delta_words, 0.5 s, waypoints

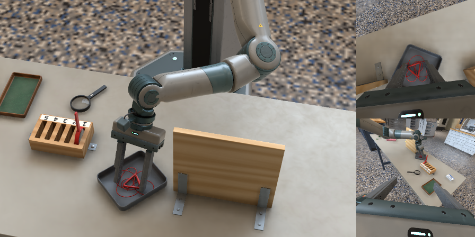R -454 1079 1451, 49 51 -70, -81 -3 -59, 128. L -123 1298 882, -18 88 -43, -92 0 38, 62. Camera 1322, 0 76 65, 100 0 0

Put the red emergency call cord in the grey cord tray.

R right 0 tipaway 0 L right 7 up 49 away 14 tipaway 0 open 40
